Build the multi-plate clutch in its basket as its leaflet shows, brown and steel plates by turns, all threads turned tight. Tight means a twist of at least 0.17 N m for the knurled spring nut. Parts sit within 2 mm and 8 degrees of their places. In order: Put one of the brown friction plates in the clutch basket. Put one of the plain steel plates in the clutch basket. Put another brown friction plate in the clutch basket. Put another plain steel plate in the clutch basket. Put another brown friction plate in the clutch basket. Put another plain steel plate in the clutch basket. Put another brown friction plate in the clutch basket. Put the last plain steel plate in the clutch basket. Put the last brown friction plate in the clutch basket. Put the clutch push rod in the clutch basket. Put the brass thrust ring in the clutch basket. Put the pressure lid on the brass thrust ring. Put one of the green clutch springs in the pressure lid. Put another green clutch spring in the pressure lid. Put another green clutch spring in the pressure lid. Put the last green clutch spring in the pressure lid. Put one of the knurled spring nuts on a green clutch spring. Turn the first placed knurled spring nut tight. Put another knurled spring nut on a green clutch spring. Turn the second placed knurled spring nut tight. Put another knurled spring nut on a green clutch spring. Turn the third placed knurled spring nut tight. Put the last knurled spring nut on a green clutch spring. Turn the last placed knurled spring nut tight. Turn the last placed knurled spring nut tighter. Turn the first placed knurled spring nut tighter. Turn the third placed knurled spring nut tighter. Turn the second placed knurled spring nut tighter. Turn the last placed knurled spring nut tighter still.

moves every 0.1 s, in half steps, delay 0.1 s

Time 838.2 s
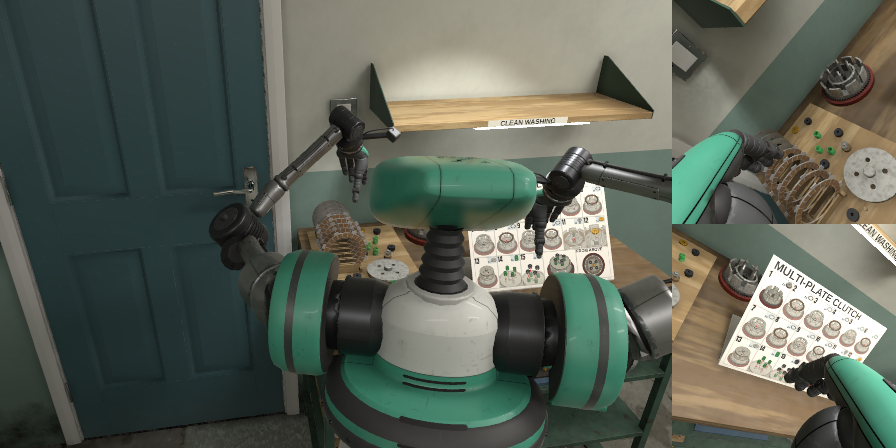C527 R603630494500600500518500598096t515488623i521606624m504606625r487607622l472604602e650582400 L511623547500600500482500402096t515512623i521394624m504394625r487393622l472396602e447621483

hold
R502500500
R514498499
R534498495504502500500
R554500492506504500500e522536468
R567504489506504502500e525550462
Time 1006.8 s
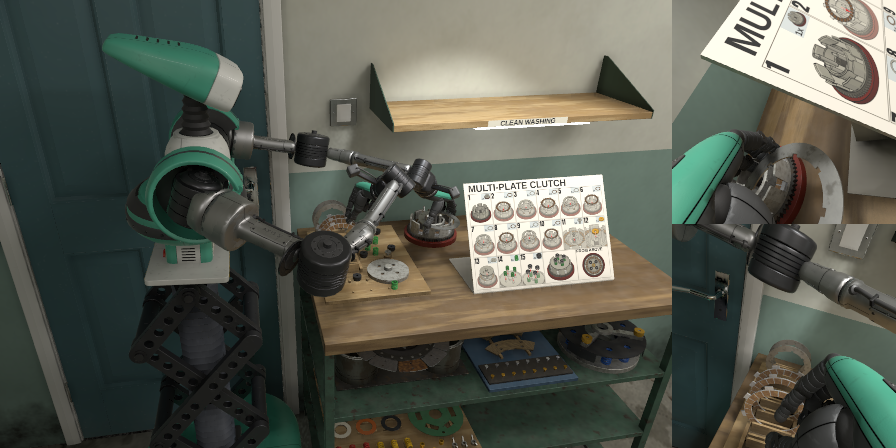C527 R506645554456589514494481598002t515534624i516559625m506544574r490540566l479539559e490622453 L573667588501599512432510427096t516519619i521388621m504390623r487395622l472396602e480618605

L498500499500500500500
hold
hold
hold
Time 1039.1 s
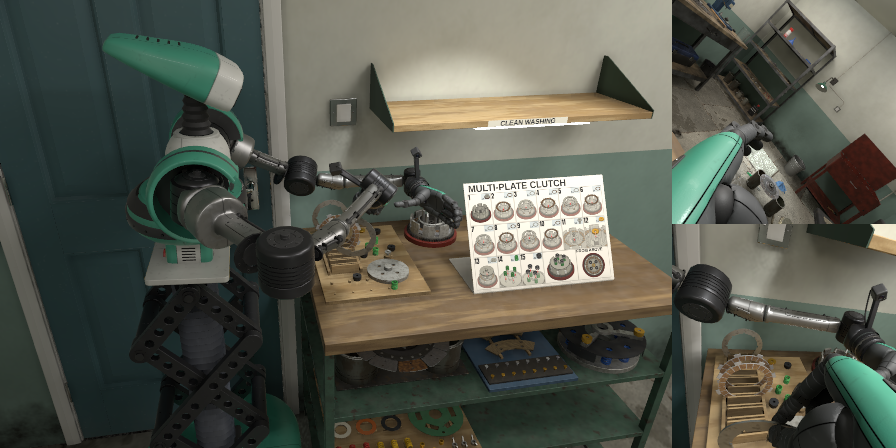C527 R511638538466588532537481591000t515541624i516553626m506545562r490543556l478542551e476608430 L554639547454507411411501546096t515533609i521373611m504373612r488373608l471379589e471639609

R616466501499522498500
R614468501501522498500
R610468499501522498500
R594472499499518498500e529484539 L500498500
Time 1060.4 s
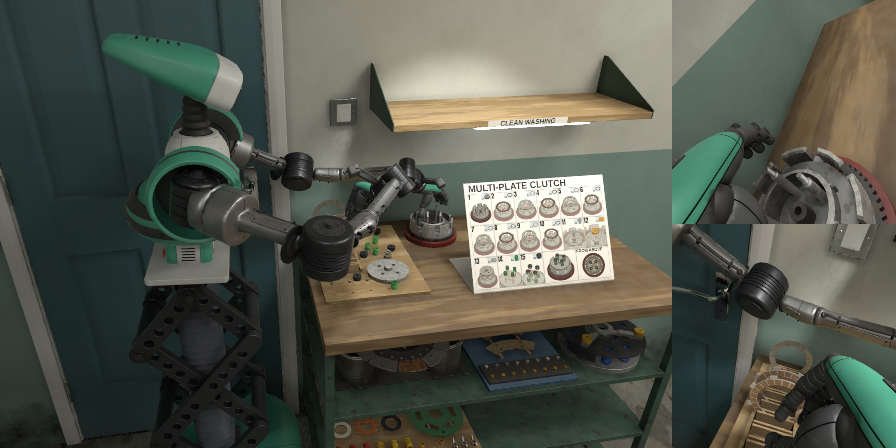C527 R506646555456588514493481598002t515534625i516560625m506543574r490540566l479539560e492614452 L576679628513599506435512425096t515530613i521377613m504377614r487376610l471382591e468639618

R486520587e527504568 L499444502
R484526603e527510582 L500464500
R485526606e522508587 L500482500
R486524594
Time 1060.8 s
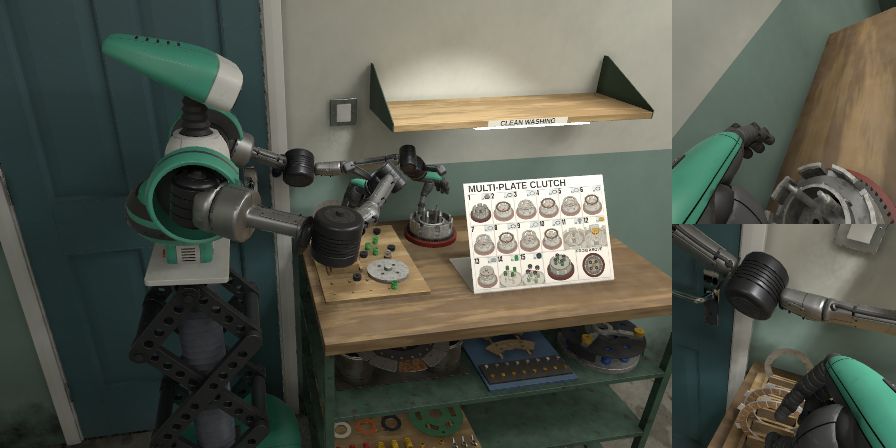C527 R503650573455588514493481598002t515534625i516560625m506543574r490540566l479539560e497614465 L576670629513599506435513425096t515530613i521377613m504377614r487376610l471382591e469637619

R485520577
R489516553501500498500
R493510533
R498504516
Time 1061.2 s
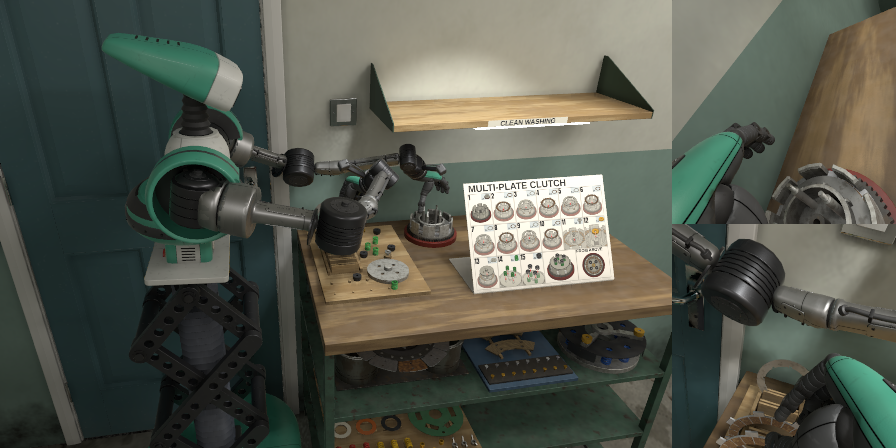C527 R501654588455589513492481598002t515534625i516560625m506543574r490540566l479539560e499616479 L576669629513599505435512425096t515530613i521377613m504377614r487376610l471382591e469636619

hold
hold
hold
hold
R500512500500502500500
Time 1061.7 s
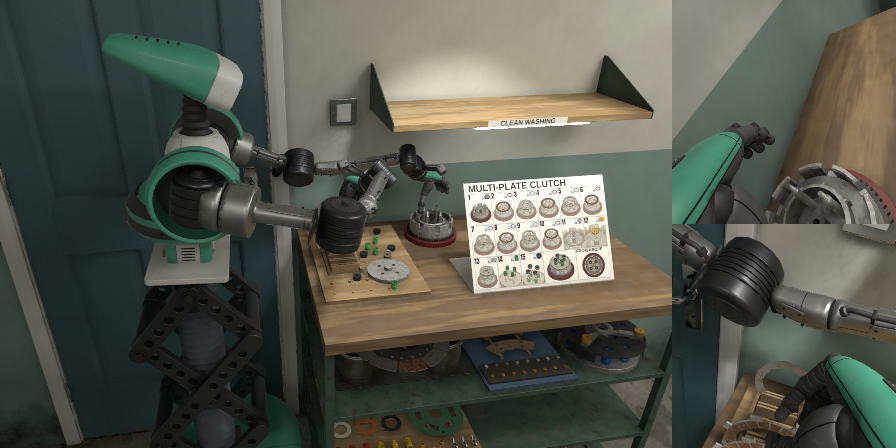C527 R501655589456589514493481598002t515534625i516560625m506543574r490540566l479539560e499617481 L576669629513599506435512425096t515530613i521377613m504377614r487376610l471382591e469636619

R500528500
R498538499
R498538499
R498532499501500498500
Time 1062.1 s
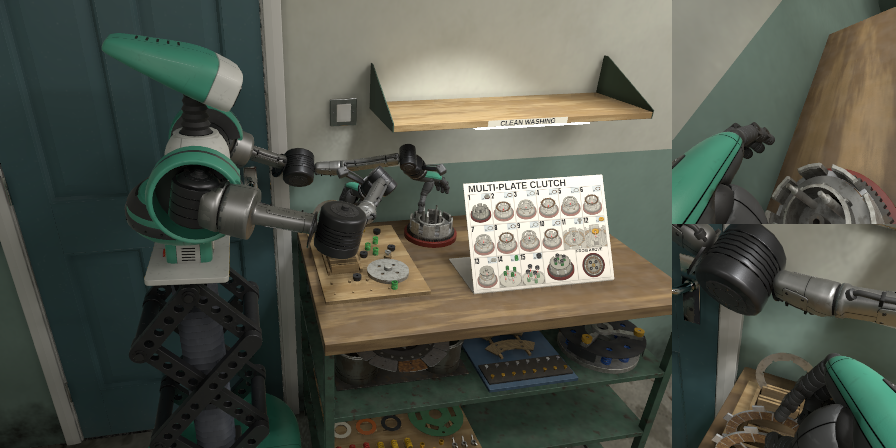C527 R501660589456589514494481598002t515534625i516560625m506543574r490540566l479539560e498619481 L576669629513599505435512425096t515530613i521377613m504377614r487376610l471382591e469636619

R500524500e498504499
R501514498
hold
hold
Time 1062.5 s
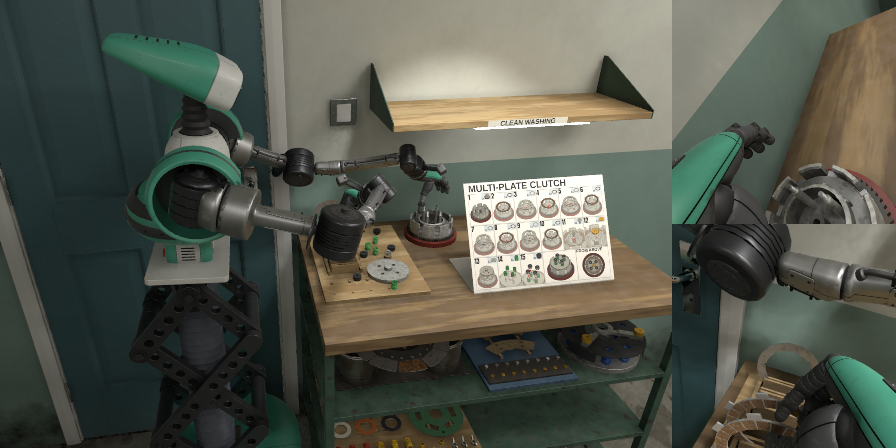C527 R501665589456589514493481598002t515534625i516560625m506543574r490540566l479539560e498621481 L576669629513599505435512425096t515530613i521377613m504377614r487376610l471382591e469636619

hold
Rt500504500i500499501
Rt500506500i500497501
Rt500506500i500495500
Rt500506500i501493500
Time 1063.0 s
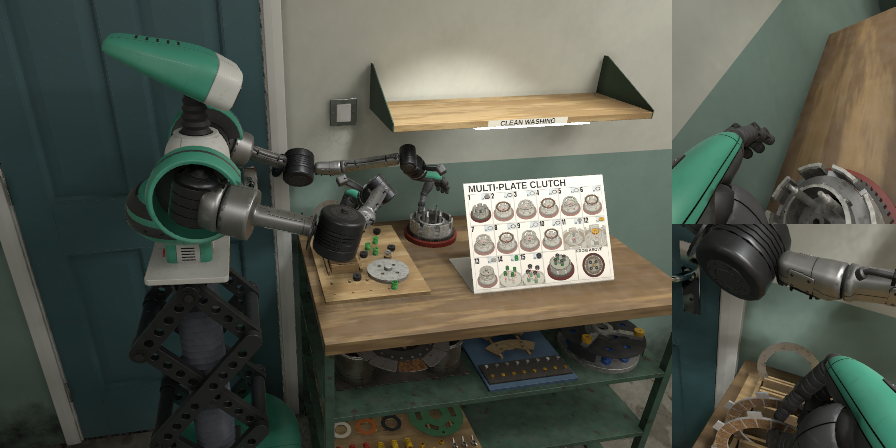C527 R501665589456589514494481598000t515538625i516558626m506543574r490540566l479539560e498621481 L576669629513599505435512425096t515530613i521377613m504377614r487376610l471382591e469636619

Ri501494500
Rt500505498i501495498
Rt500509496i501491496m500500497r500500498l500500498
Rt501513495i502488495r500500497l501500497
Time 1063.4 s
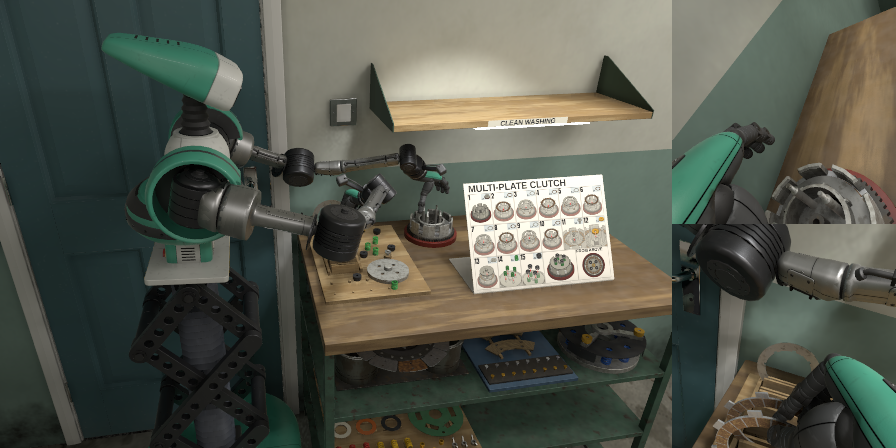C527 R501665589457589514494481598000t515540625i516555626m506543574r490540566l479539559e498621481 L576669629513599505435512425096t515530613i521377613m504377614r487376610l471382591e469636619

Ri502488495m500500497r500500497
R498496501m500500497r500500497l501501497 L501498498498502499500t500503498i500497498m500497498r500497498l499496496
R498490501i502488495m500500497r500500497 L504498485494510500500t500504496i500496497m500496497r500496497
R500480500m500500497r500500497l500500498 L509496467489518501500i500497497l499496496
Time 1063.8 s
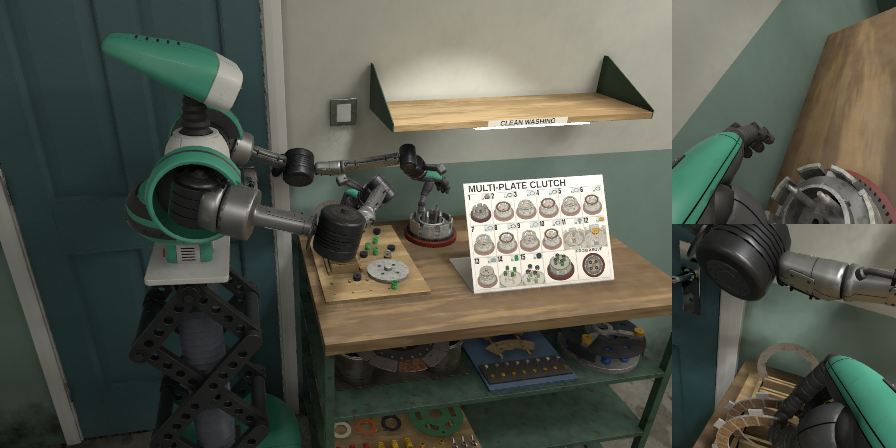C527 R501665589456589514494481598000t515542624i516554625m506543570r490540562l479540556e498621481 L576669628513599504434512426096t515532612i521376612m504375613r487374609l471380589e469636619

R502466494m500500497r500500497l500500498 L517492438481532501500
R502454486 L524490415473546499500
R508450463504504501500m500500497r500501497l500501498 L520490400465552501500
R515452438510510503500 L508492396460552503500
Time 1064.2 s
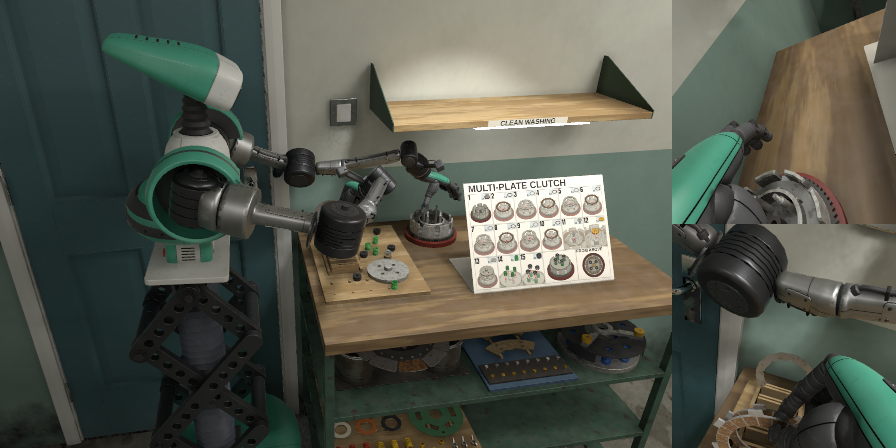C527 R501657587457589515494481598000t515542624i517554625m506544567r491540559l479540553e498618480 L580668613511598486417501445096t515534609i521374610m504373611r487372607l470378587e470636618

R524452413518518501500m500500497l500501498e480496393 L487498399453546506500
R528452398525524501500t502512496m500501498r499501499e463498371 L465504401448542508500
R532450393527528499500 L450508405444540514500
R534452393529530500500 L443508405442540515500
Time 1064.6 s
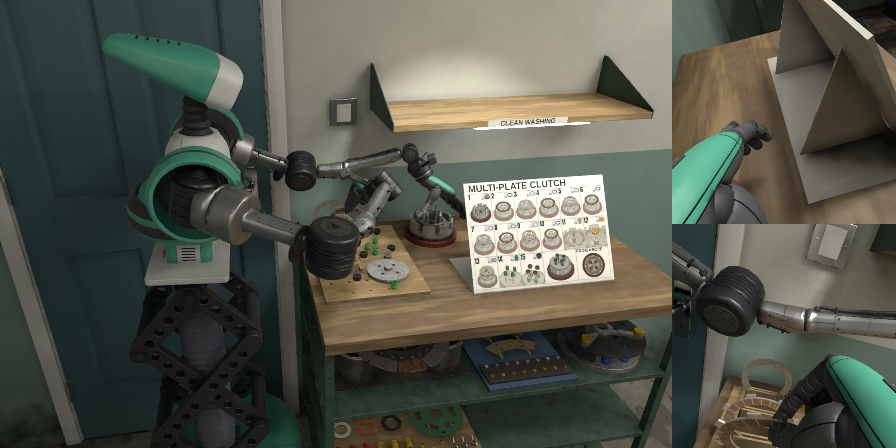C527 R507647569460586533508467594000t515541624i517554625m506544563r490541557l478541551e494617458 L576668591496588453404483477096t515534609i521373610m504373611r487372607l470378587e471637614

R540454401525528501500r500502499 L443506407442538515500
R550456410520528501500 L447496408440536513500
R568460426510526503500e463484452 L455470415440532508500
R586464439499522504500e487476480 L463444423437528501500
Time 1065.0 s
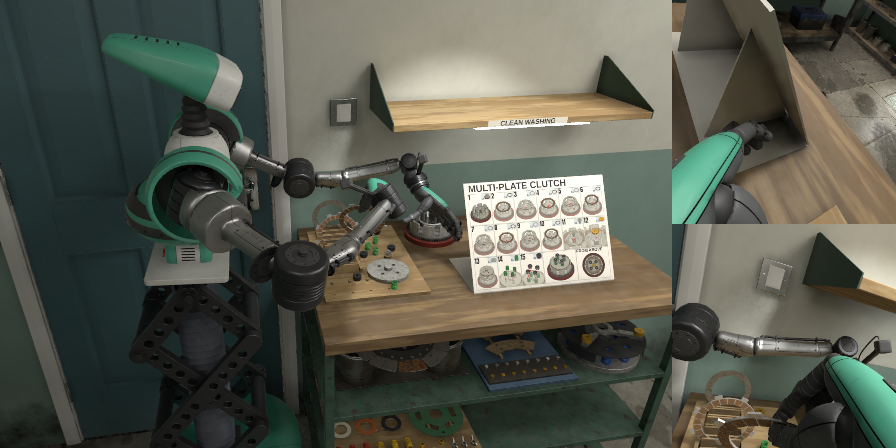C527 R516637550470578554527452584000t515541624i517554625m506545563r490543556l478541551e481618437 L564667571472561425405473513096t515534609i521373610m504373611r487372607l470378587e470641609

R596464452490522506500e508472502 L470426429437524497500
R599466463483524508500e522464517 L473420432439520495500
R600470476472528511500 L476420437441518496500e506500472
R597472486465528513500 L481426443447518496500e505492481
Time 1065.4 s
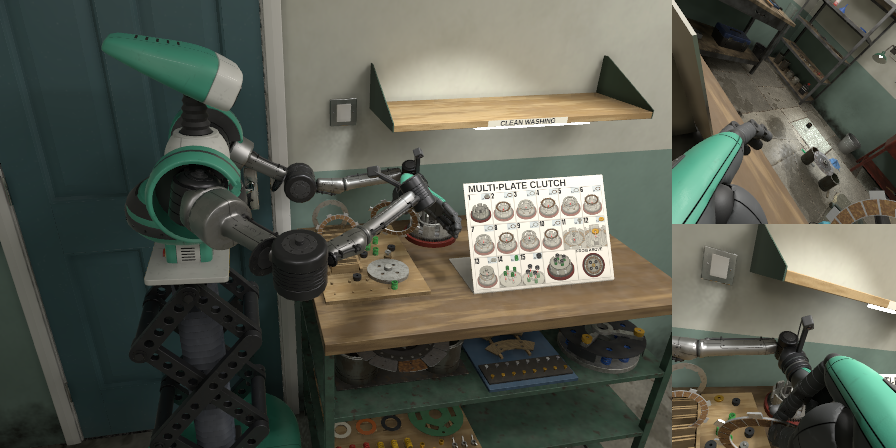C527 R537630540475581552543461581000t515541624i517554625m506545563r490543556l478541551e481612436 L557650555460525412408487538096t515534609i521373610m504373611r487372607l470378587e471642603

R576476494468524512500 L486446461462512496500e507492490
R550486499477518508500 L490470476478508498500e504498493
R525492501489510503500 L494486490490504499500e501498496
R508498500496504501500t503512495 L497494495496500501500
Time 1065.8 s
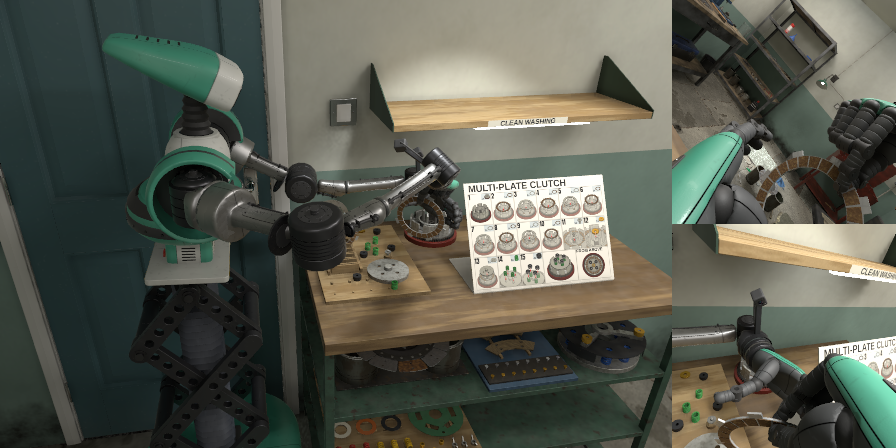C527 R551626538475588540558480579000t515541624i517554625m506545563r490543556l478541551e488603444 L554639548453505412412500548096t515534609i521373610m504373611r487372607l470378587e472641600

R501498498
hold
hold
hold
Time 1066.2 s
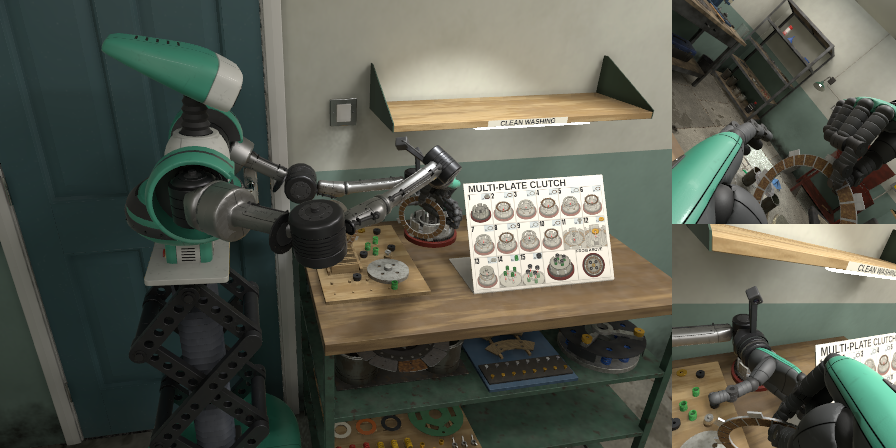C527 R551626538475588539558481579000t516541624i517554625m506545563r490543556l478541551e489602445 L554639547453504412412500547096t515534609i521373610m504373611r487372607l470378587e472641599

hold
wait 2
L495502495500498500500
L489504487500494500500e480528505
L484506475499492502500e469542508
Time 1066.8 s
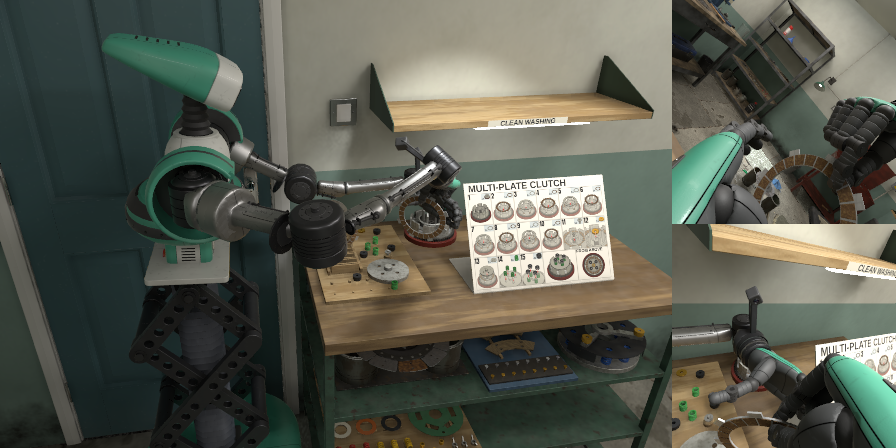C527 R551626538475588539558481579000t516541624i517554625m506545563r490543556l478541551e489602445 L554639547453504412412500547096t515534609i521373610m504373611r487372607l470378587e471642599

L480504467499490502500
L478504467
L482500468e478522498
L487502473e488512505
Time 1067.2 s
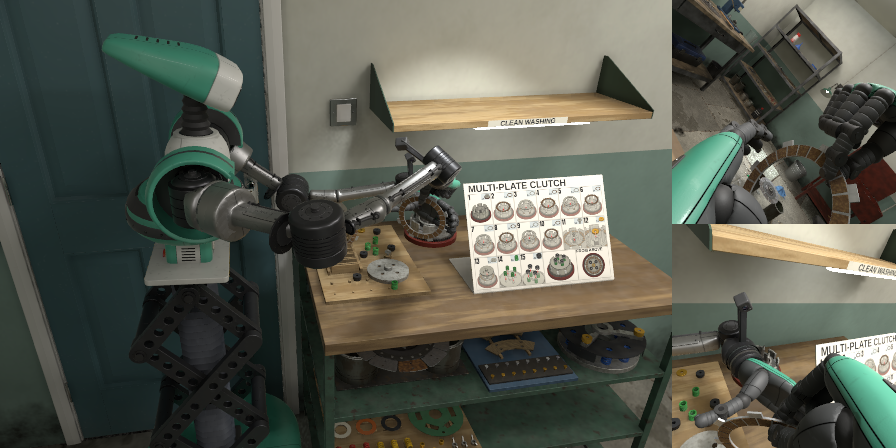C527 R551626538475588539558481579000t516541624i517554625m506545563r490543556l478541551e489603445 L550640541459504409409499541096t515534609i521373610m504373611r487372607l470378587e465651600

L490504483e492508506
L494502492e495506503
Le498500501
hold
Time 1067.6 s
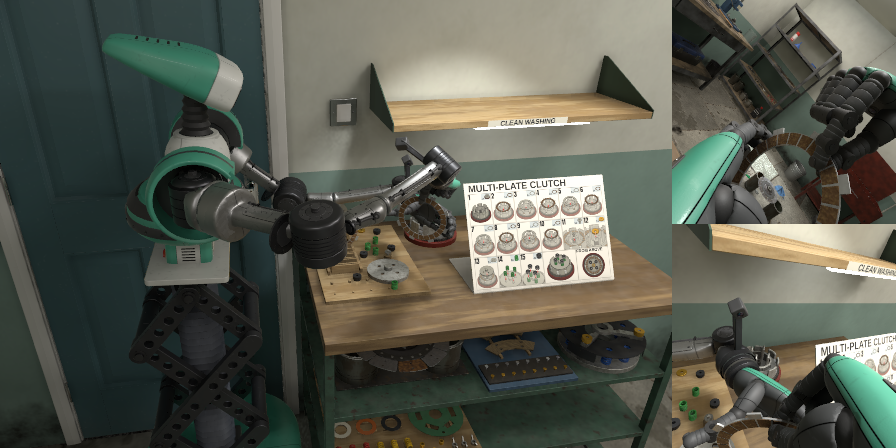C527 R551626538475589539558481579000t515541624i517554625m506545563r490543556l478541551e489603445 L548641537459504409409499541096t515534609i521373610m504373611r487372607l470378587e463653600

L500498500
hold
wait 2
L500498500
hold
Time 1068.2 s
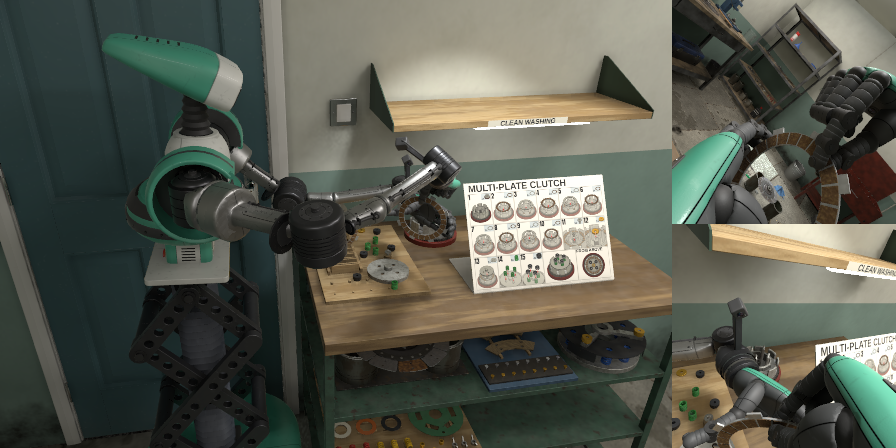C527 R551626538475589539558481579000t515541624i517554625m506545563r490543556l478541551e489602445 L548641537458503409409499542096t515534609i521373610m504373611r487372607l470378587e463652601

hold
Rt504512496
hold
Lt500493505i500505504m500506505r500506505l501506506
Lt500489508i500510508m500511508r500512509l502511510
Lt500494506i500511509m500512509r500513509l501511510
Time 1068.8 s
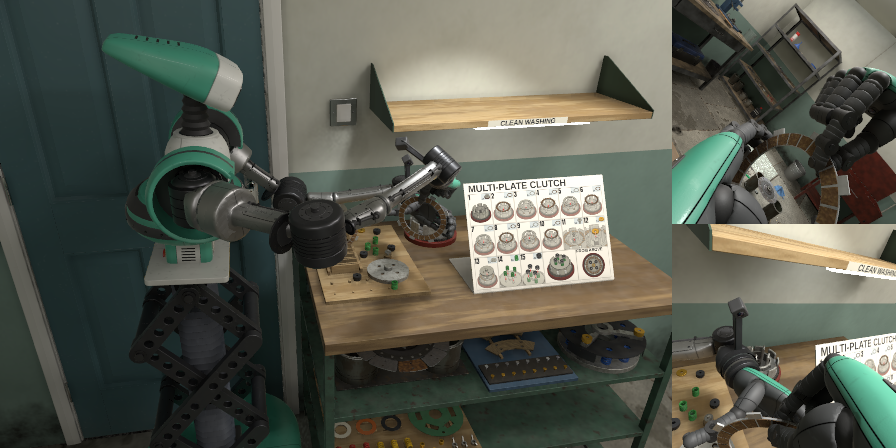C527 R551626538475589539558481579000t516541624i517554625m506545563r490543556l478541551e489602445 L548641537458503409409499542096t515533610i521375611m504374612r487373609l471380589e463652601

Lt500503497i500501500m500501500r501502501l500499500
Lt499500499i500499498m500498497r501501500l499497497
Lt499496501m500497497
Lt500495503i500501501m500501500l500499500
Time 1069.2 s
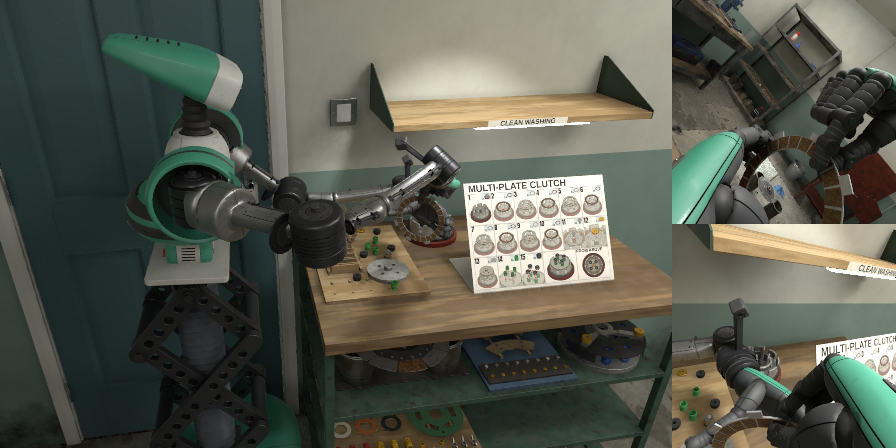C527 R551626538475589539558481579000t516541624i517554625m506545563r490543556l478541551e489602445 L548641537458503409409499542096t515530613i521380615m504381617r487381614l472388597e463652601

Lt500497502i500502502
Lt500497502i500503502m500502502l500501500
Lt500496501i500503502m500502502l500502501
Lt500496501i500503502m500503502l500502502
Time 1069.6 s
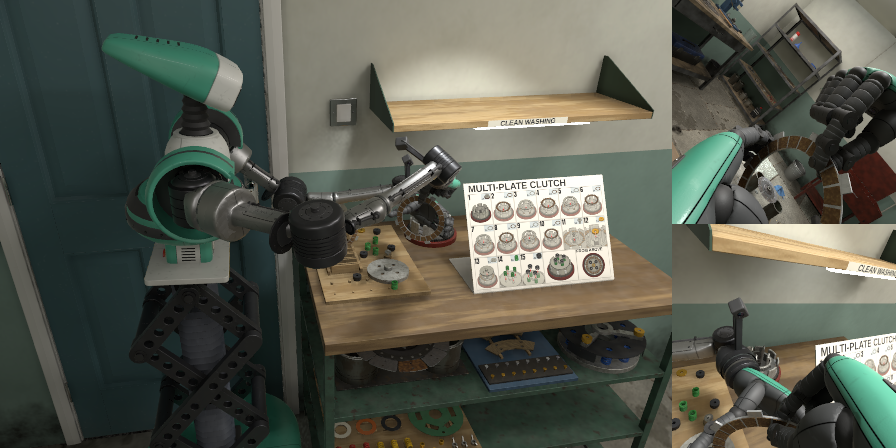C527 R551626538475588539558481579000t516541624i517554625m506545563r490543556l478541551e489602445 L548641537458503409409499542096t515525616i521382616m504382617r487381614l472388597e463652601

Lt500497502i500504502m500503502
Lr500502501l500502502
Lt500498501i500504502m500502501
Lt500497501l500502501
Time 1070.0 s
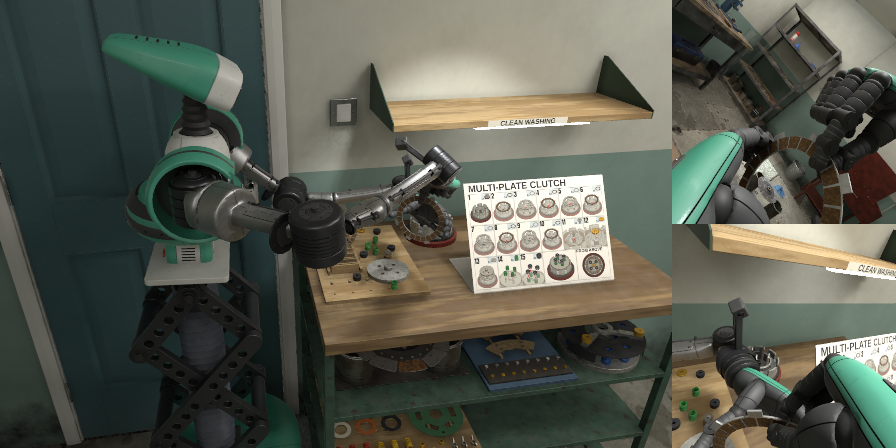C527 R551626538475588539558481579000t516541624i517554625m506545563r490543556l478541551e489602445 L548641537458503409409499542096t515523617i521383617m504386620r487382615l472391599e463652601

Lt500497501i500504502m500501501
Lm500501501r501502501
hold
hold
hold
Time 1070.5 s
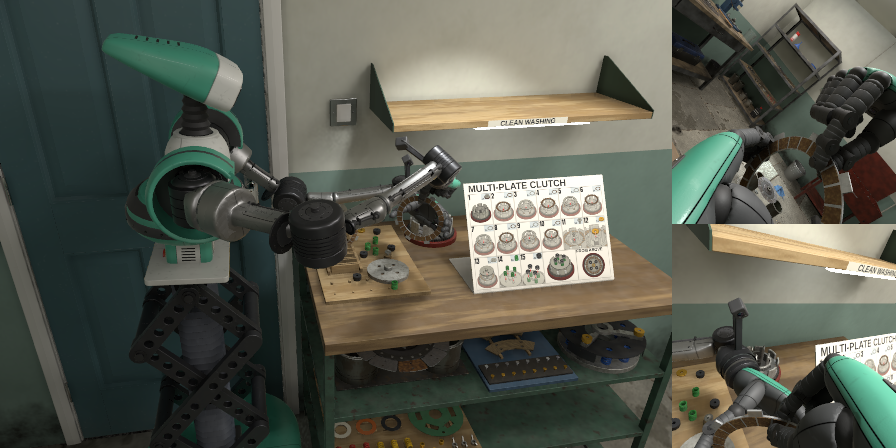C527 R551626538475588539558481579000t517541624i517554625m506545563r490543556l478541551e489602445 L548641537458503409409499542096t515521618i521383617m504387621r487382615l472393600e463652601

hold
hold
Lt501497501i500505502r501503501
Lm500501500
Lt500495502i500506503m500502501l500501501
Lt500496502
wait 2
Rt501506498i501494498
Rt501500500i500499500
Rt500499500i500501500
Rt500498500i500501500
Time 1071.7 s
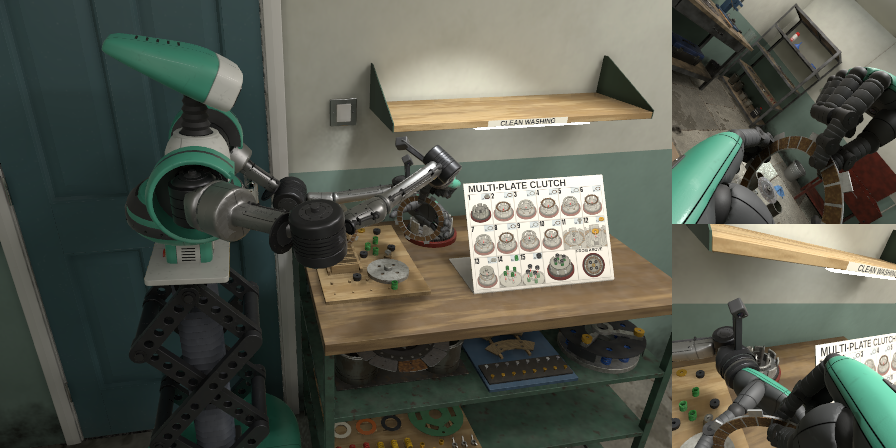C527 R551626538475588539558481579000t516541624i517555625m506545563r490543556l478541551e489602445 L548641537458503409409499542096t515520618i521383618m504389622r487383615l472394601e463652601

Rt500498500i500502500
Rt500498500i499503500
Rt500494500i499504500m500500502r500498504l500500502
Rt499494500m500499507r500499503l500499503
Rt499496500m500500505r500498507l501498506 Lt498497501i499507503
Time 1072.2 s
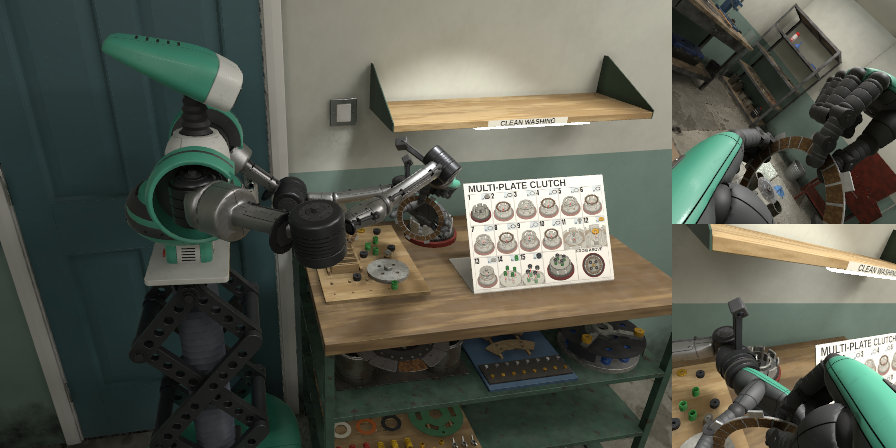C527 R551626538475588539558481579000t516536624i516558626m506545564r490543557l478541551e489602445 L548641537458503409409499542096t516520618i521383618m504389622r487383615l472394601e463652600

Rt499499500m500500502r500500504l500499504
Ri500501500m500500502r500500504l500500503
Rm500501503r500500502l500500502
Rm500501503r500500502
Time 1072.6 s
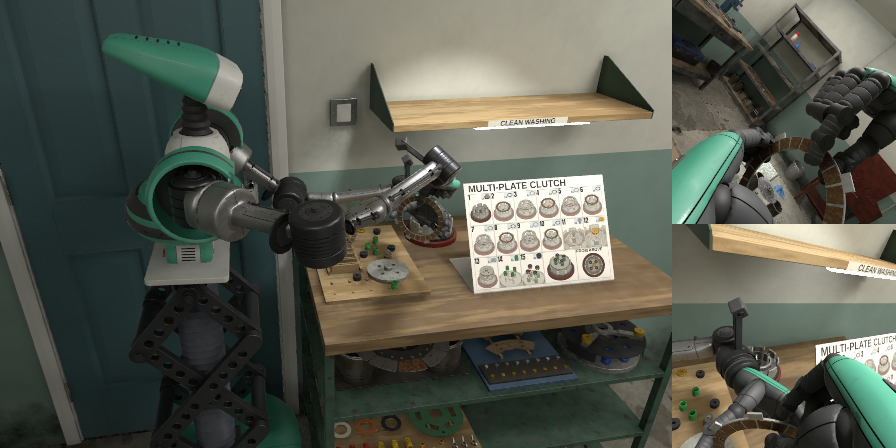C527 R551626538475588539558481579004t515533624i516560626m506544569r490541563l478540557e489602445 L548641537458503409409499542096t515520618i521384618m504389622r487383615l472394601e463652601

Rm500500502l500500501
Rm500500502r500499501l501500501
R500494500r500499501
R500482500m500500501r500499501
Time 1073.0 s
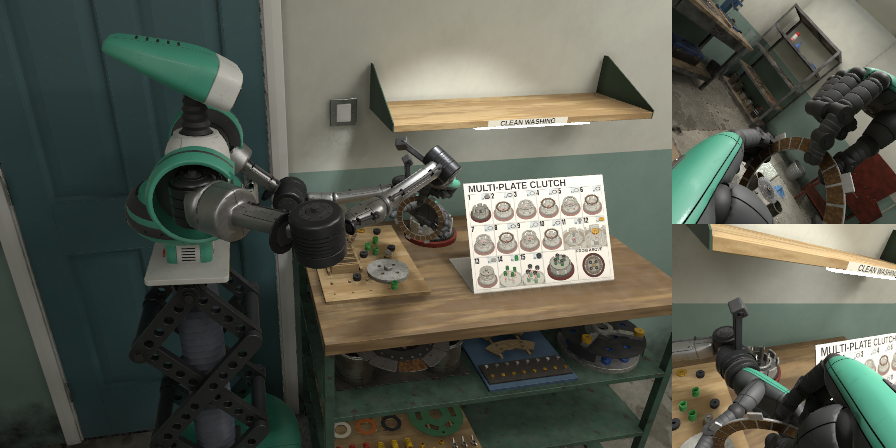C527 R551626538475588539558481579005t515533624i516561626m506545573r490541565l479540559e489602445 L548641537458503409409499542096t515520618i521384618m504389622r487383615l472394601e463652601

R497466497500498500500m500499501
R493452494500496500500
R476452483500492500500m500499501 L501498504t499497501i499506503m500502501r501504502
R453466468500484500500 L506498514
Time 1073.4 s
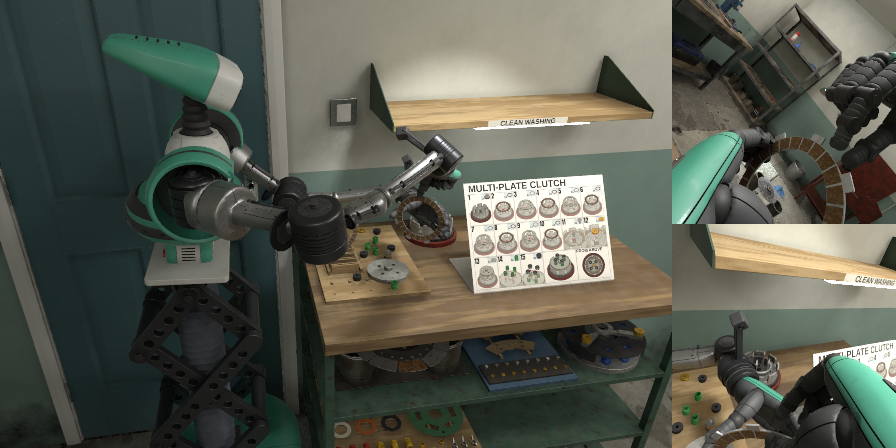C527 R550618537475588539557481580005t515533624i516561626m506544574r490540566l479540559e489601445 L548641537458503409409499542096t515520618i521384618m504389622r487383615l472394601e463652601

R430486452500476500500 L514498531
R415498439500468500500 L524498548
R408506441499466502500e456508448 L528504556504498501500
R410514452499466502500 L527512553510498501500
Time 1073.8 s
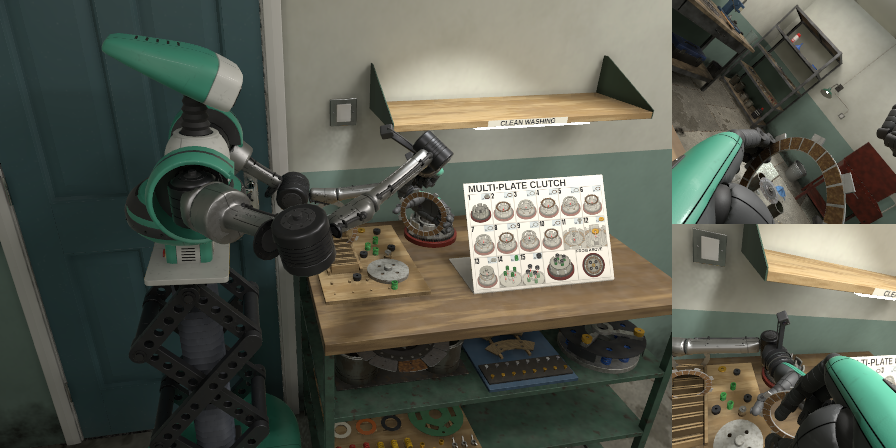C527 R535616526469589534541481589004t515533624i516561626m506543574r490540566l479540559e483601437 L552641545459504409409499541096t515520618i521383618m504389623r487383616l472394601e466649602

R419526484499466502500 L519528536524498504500
R435544524499468502500 L511550513543496508500
R448558560499472502500 L504568495557496510500
R455566581499474502500 L500578485565494512500
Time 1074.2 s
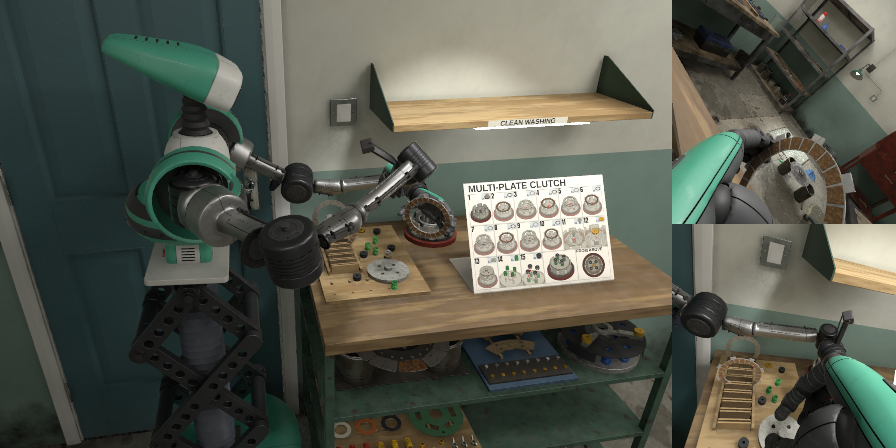C527 R519623526462589525520481596004t515533624i516561626m506543574r490540566l479540559e478604432 L555649550460522411408486538096t515520618i521383618m504389623r487383616l472394601e469644607

R459568588500474500500e540522549 L497580481567494512500
R459570588500474500500e541522555 L496580476567494512500
R462564583502476501500e538524558 L501568490566492508500
R467558574502480501500e534522557 L509548513566486502500
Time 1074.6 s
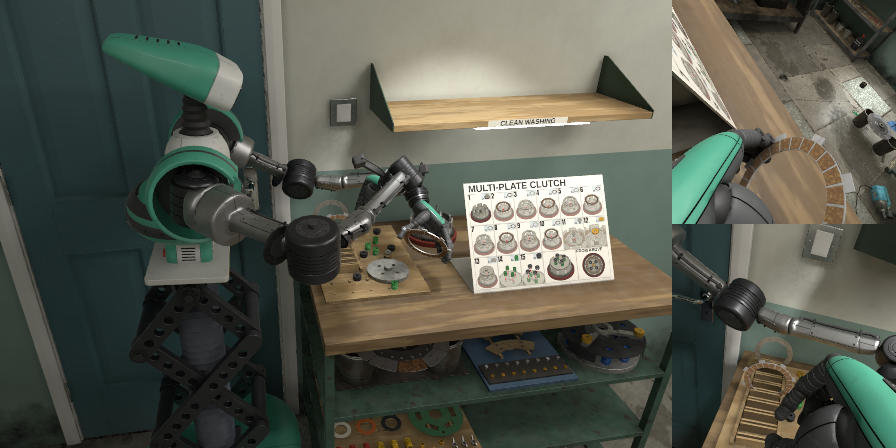C527 R512635542458589518504482598004t515533624i516561626m506543574r490540566l479540559e486609442 L555665547460553426409465524096t515520618i521383618m504389623r487383616l472394601e470641608

R476542556501486498500e523518544 L520524547563480490500
R485524531501492498500 L529500576561474482500
R492508512 L534482595558470477500
R497502503 L535478599559470475500
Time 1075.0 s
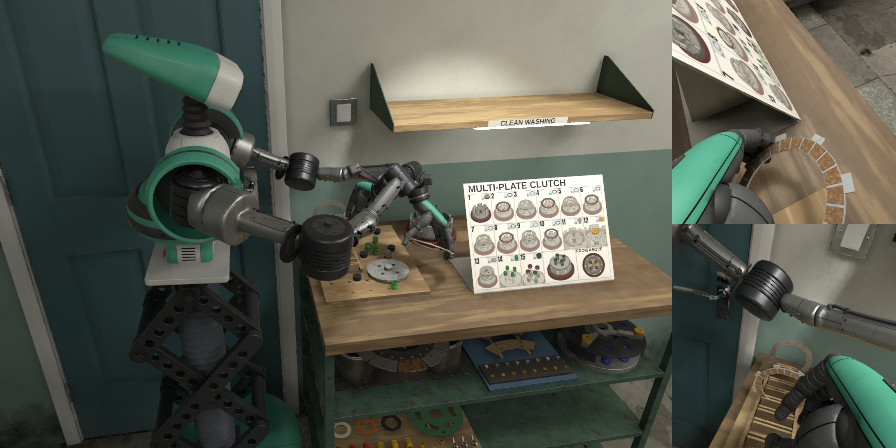C527 R507645553456589514493481598004t515533624i516561626m506543574r490540566l479540559e492613451 L561672560475586456406467489096t515520618i521383618m504389623r487383616l472394601e472637611

L537478598557472474500
L538480596555472474500
L533486584548476478500
L523490558535482485500e507480504
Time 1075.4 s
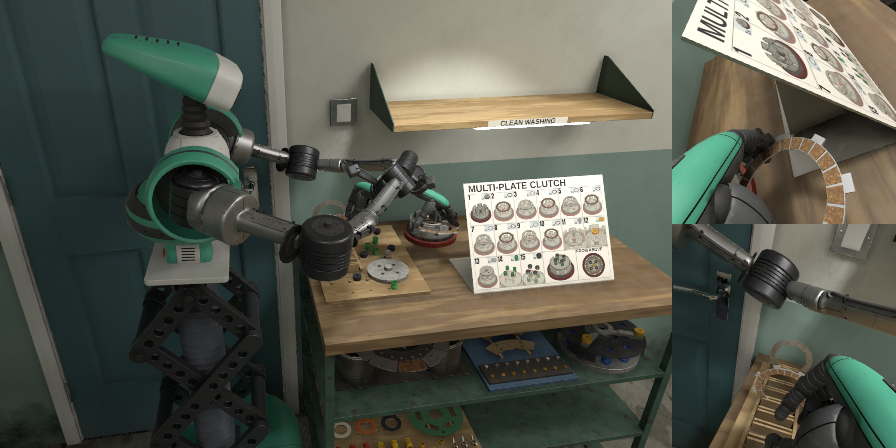C527 R506645554456589514493481598004t515533624i516561626m506543574r490540566l479540559e492613451 L568669579496599487407491464096t515520618i521383618m504389623r487383616l472394601e472632617

L511494534521490493500
L504496514509496496500
L501498504
L500500500500500500500
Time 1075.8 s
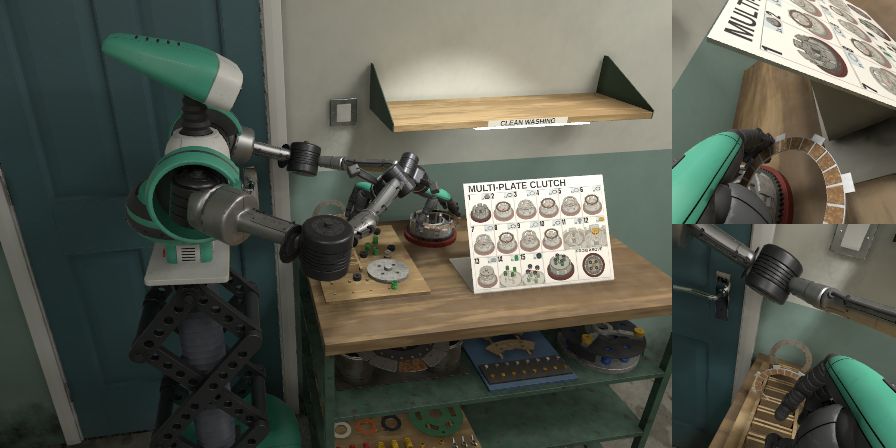C527 R506645554456589514493481598004t515533624i516561626m506543574r490540566l479540559e492613451 L572668588504600504411505455096t515520618i521383618m504389623r487383616l472394601e473629617

hold
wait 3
Le495520488
Le492538475
L499500498i500505502r501505502e491544466
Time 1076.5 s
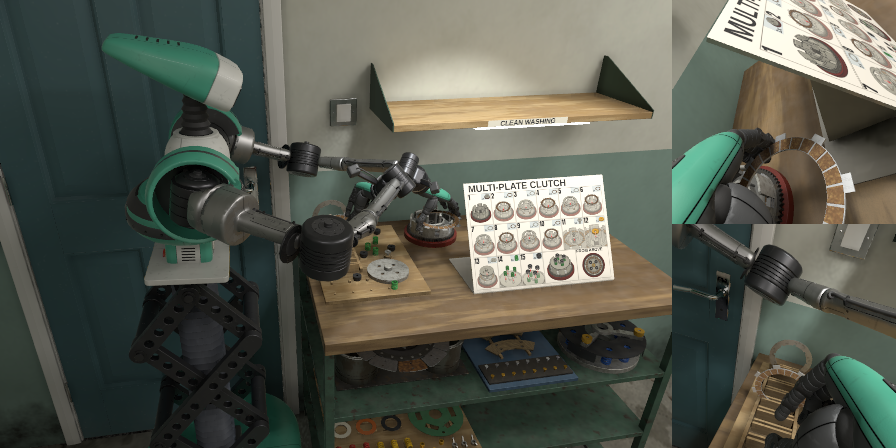C527 R506645554456589514493481598004t515533624i516561626m506543574r490540566l479540559e492613451 L572668588504600504411505455096t515520618i521383618m504389623r487383616l472394601e473631616

Le490542462
Le489538457
Le490536456
Le491532452
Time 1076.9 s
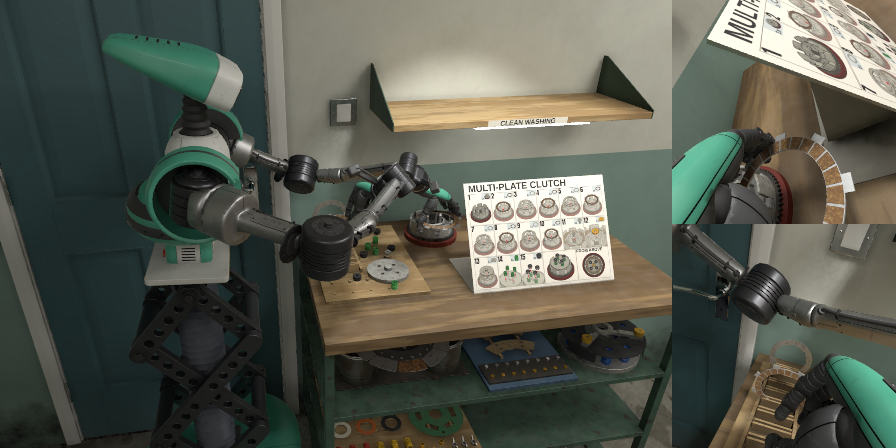C527 R506645554456589514493481598004t515533624i516561626m506543574r490540566l479540559e492613451 L572668588504600504411505455096t515520618i521383618m504389623r487383616l472394601e471639609

L499500502e489528449
Le491522450
hold
hold
